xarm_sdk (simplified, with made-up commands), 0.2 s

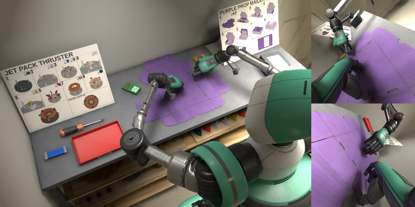R 634 -145 18, 42 10 -90, -4 100 9, 29, tips 16 16 116, 16 76 111, 6 44 73, -10 40 66, -21 39 59. L 573 48 17, 15 0 -99, -14 99 -2, 73, tips 15 -4 126, 21 -92 126, 4 -91 125, -12 -95 122, -28 -96 107. Base. Camera -149 503 1035, 55 -27 -79, -43 -90 1
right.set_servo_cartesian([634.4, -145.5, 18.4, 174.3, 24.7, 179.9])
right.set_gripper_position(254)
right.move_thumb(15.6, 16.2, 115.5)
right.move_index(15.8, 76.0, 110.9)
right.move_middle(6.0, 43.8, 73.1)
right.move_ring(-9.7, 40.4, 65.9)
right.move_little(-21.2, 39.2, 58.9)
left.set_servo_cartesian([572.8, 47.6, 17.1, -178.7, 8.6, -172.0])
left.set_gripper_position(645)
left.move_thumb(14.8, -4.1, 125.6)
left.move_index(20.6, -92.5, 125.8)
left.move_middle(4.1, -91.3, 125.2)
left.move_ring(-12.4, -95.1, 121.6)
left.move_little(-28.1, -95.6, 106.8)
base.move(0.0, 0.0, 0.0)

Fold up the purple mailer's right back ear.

right.set_servo_cartesian([635.4, -145.8, 5.3, 174.4, 24.5, 179.9])
right.set_gripper_position(196)
right.move_thumb(15.7, 18.7, 110.8)
right.move_index(15.8, 74.4, 110.3)
right.move_ring(-9.8, 40.5, 65.0)
right.move_little(-21.0, 39.5, 58.8)
left.set_servo_cartesian([573.3, 48.0, 7.9, -179.8, 8.3, -172.2])
left.set_gripper_position(496)
left.move_thumb(15.8, -19.1, 125.6)
left.move_index(20.6, -84.0, 126.8)
left.move_middle(4.1, -88.2, 125.1)
left.move_ring(-12.4, -89.1, 121.6)
left.move_little(-27.1, -90.6, 108.8)
base.move(0.1, -0.1, 0.0)
